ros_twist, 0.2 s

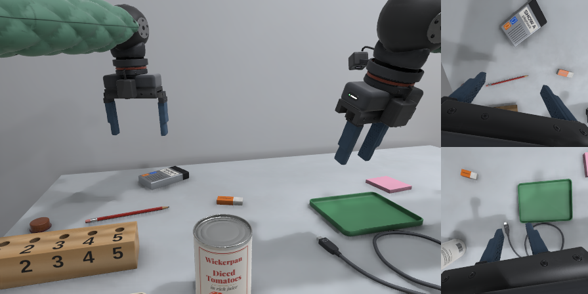R 659 -186 966, 33 -1 -94, -4 -100 0, 42. L 971 124 979, 7 -4 -100, -51 -86 0, 104. Camera 346 195 1101, 89 -38 -26, -40 -92 -1

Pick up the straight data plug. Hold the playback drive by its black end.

right_twist: {linear: {x: -0.023, y: 0.072, z: -0.124}, angular: {x: -0.05, y: -0.43, z: -0.04}}
right_gripper: {position: 0.042}
left_twist: {linear: {x: 0.165, y: -0.134, z: -0.093}, angular: {x: -0.06, y: -0.13, z: -0.86}}
left_gripper: {position: 0.104}
